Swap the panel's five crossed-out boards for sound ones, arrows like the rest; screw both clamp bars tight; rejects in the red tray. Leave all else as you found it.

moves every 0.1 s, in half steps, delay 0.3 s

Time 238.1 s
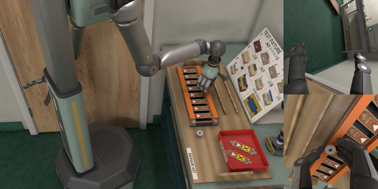C545 R592747513500600499443499418038t500471645i523524646m500527647r477524646e512689480 L361796540435547440438422507126t500576645i523426647m500426647r477426647e430692574

R498498498500386500500
R498500500500384500500
R500498500502384502500
R500498500502382502500
R500498500500382500500
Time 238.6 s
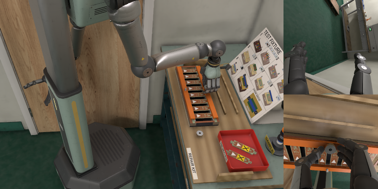C545 R592747513500600500558499418035t500473645i523525646m500526647r477525647e508690480 L361796540435547440438422507126t500576645i523426647m500426647r477426647e430692575

R498498500500384500500
R498498500502384500500
R498498500502384502500
R498498500500384502500e518494514
R498498500500382500500
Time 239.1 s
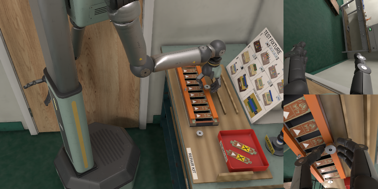C545 R592747513500600500600500506035t500473645i523525646m500526647r477525647e507690482 L361796540435547440438422507126t500576645i523426647m500426647r477426647e430692575

R498498500500382502500
R498500500500384502500
R498498498502386502500
R498498498500384502500
R498498500500382500500
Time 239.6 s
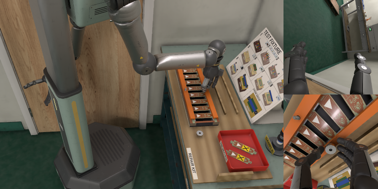C545 R592747513500600500538500592035t500473645i523525646m500526647r477525647e512688484 L361796540435547440438422507126t500576645i523426647m500426647r477426647e430692575

R498498500500384502500e515494505
R498498500500386502500e503498505
R498498500500384502500e500500502
R498498500500382502500e500500500
R498498500500384500500e500500500
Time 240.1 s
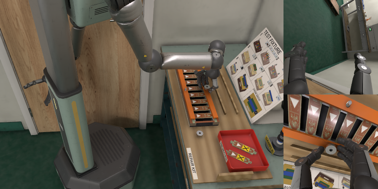C545 R592747513500600500435500576035t500473645i523525646m500526647r477525647e516687486 L361796540435547440438422507126t500576645i523426647m500426647r477426647e430692574

R498498500502384500500e500500498
R498498498500384502500e500498498
R498498498500392502500
R498498498500432500500
hold
